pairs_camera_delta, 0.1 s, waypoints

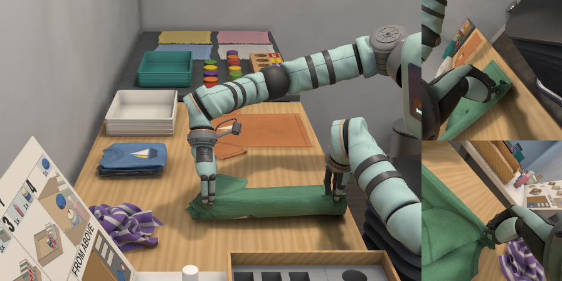R -6 125 1223, -1 91 42, 0 42 -91, 0, tips 16 35 103, 18 48 106, 6 46 105. L 271 124 1233, 0 93 37, 9 37 -92, 0, tips 15 -38 102, 18 -49 106, 3 -43 103. Base. Camera 662, 0 -92 -40

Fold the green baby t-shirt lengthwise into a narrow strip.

R: position x=+0 y=-20 z=+8 rotation rx=-2.5 ry=+0.0 rz=-0.1 thumb thumb_x=+1 thumb_y=+28 thumb_z=-17 index index_x=-3 index_y=-24 index_z=-12 middle middle_x=-2 middle_y=-11 middle_z=-6 | L: position x=+0 y=-21 z=+7 rotation rx=-3.0 ry=+0.0 rz=-0.1 thumb thumb_x=+3 thumb_y=-28 thumb_z=-17 index index_x=-2 index_y=+24 index_z=-12 middle middle_x=+1 middle_y=+7 middle_z=-4 | base forward=+0 left=+0 turn_left=+0.0
